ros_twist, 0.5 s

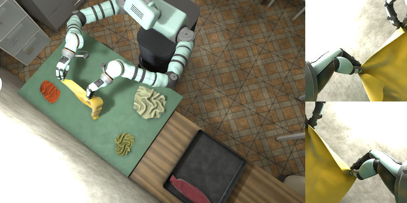R 787 -151 282, 68 12 -73, 72 13 69, 0, tips 12 30 104, 18 40 105, 6 41 104. L 781 24 282, 68 -12 -73, -72 13 -69, 0, tips 12 -34 106, 19 -43 106, 4 -40 104. Base. Camera 817 447 1245, -20 -15 -97, -57 82 -1

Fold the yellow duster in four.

right_twist: {linear: {x: -0.080, y: -0.005, z: -0.067}, angular: {x: -0.03, y: 0.16, z: -0.01}}
right_gripper: {position: 0.000}
right_thumb: {thumb_x: 0.000, thumb_y: 0.000, thumb_z: 0.000}
right_index: {index_x: 0.000, index_y: 0.000, index_z: 0.000}
right_middle: {middle_x: 0.000, middle_y: 0.000, middle_z: 0.000}
left_twist: {linear: {x: -0.080, y: -0.004, z: -0.067}, angular: {x: 0.02, y: 0.17, z: 0.00}}
left_gripper: {position: 0.000}
left_thumb: {thumb_x: 0.000, thumb_y: 0.000, thumb_z: 0.000}
left_index: {index_x: 0.000, index_y: 0.000, index_z: 0.000}
left_middle: {middle_x: 0.000, middle_y: 0.000, middle_z: 0.000}
cmd_vel: {linear: {x: 0.000, y: 0.000}, angular: {z: 0.000}}
